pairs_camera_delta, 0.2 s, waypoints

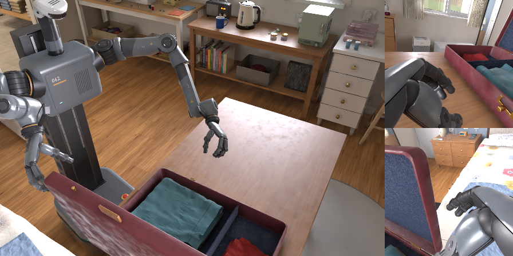R -410 137 984, 66 66 35, -36 69 -63, 90, tips 16 -7 124, 28 99 124, 6 100 124, -17 100 121. L 81 105 1407, -37 92 -9, -79 -26 55, 36, tips 17 -21 123, 26 -73 124, 6 -73 124, -15 -73 121. Base. Camera 1054, -2 -79 -62

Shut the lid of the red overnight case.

R: position x=-10 y=-3 z=-27 rotation rx=-1.7 ry=+3.1 rz=-5.9 grip=+1 thumb thumb_x=+0 thumb_y=+0 thumb_z=+0 index index_x=+0 index_y=+0 index_z=+0 middle middle_x=+0 middle_y=+0 middle_z=+0 ring ring_x=+0 ring_y=-1 ring_z=+0 | L: position x=-8 y=+11 z=-4 rotation rx=-5.5 ry=-3.2 rz=+3.2 grip=-1 thumb thumb_x=+0 thumb_y=+0 thumb_z=+0 index index_x=+0 index_y=+0 index_z=+0 middle middle_x=+0 middle_y=+0 middle_z=+0 ring ring_x=+0 ring_y=+0 ring_z=+0 | base forward=+0 left=+0 turn_left=+0.0
